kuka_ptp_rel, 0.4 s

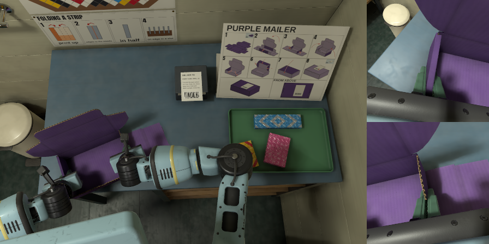R joints 103 35 -95 112 41 -75 81, 547 -116 846, 55 4 -83, 7 -100 0, 3. L joints 112 29 -106 113 45 -78 98, 530 108 847, 55 5 -84, 8 -100 -1, 9. Torso joints 406. Base. Camera 243 -239 1945, 29 -9 -95, -33 -95 -1

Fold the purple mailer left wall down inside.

R: PTP_REL {A1 0.03, A2 -0.01, A3 0.02, A4 -0.06, A5 0.05, A6 0.02, A7 -0.06}
R: GRIP(17.7)
L: PTP_REL {A1 -0.64, A2 -0.29, A3 -0.25, A4 -0.51, A5 -0.80, A6 0.13, A7 0.28}
L: GRIP(8.6)
